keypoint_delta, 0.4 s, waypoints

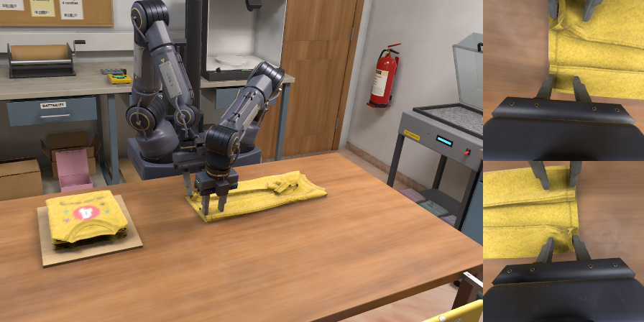R -92 645 1164, 18 93 -33, -87 0 -49, 38. L -36 646 1064, -6 99 12, 87 -1 49, 39. Base. Camera 672, 3 42 91, 100 -7 0

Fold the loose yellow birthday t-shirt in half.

R501502500496501498503501503 L500502500500501499500501499 B500500500
